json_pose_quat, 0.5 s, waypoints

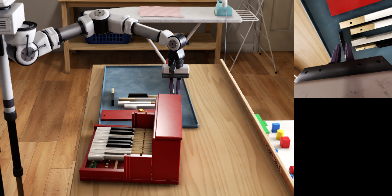R 868 -3 55, 0 -1 -100, -100 3 0, 15. Base. Camera 654 -1842 843, 5 91 -40, 100 -5 1
{"arm": {"position": [0.868, -0.003, 0.055], "rotation": [0.002, 0.698, -0.716, 0.002], "gripper": 0.015}, "base": [0.000, 0.000, 0.000]}

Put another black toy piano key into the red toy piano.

{"arm": {"position": [0.867, -0.001, 0.037]}}
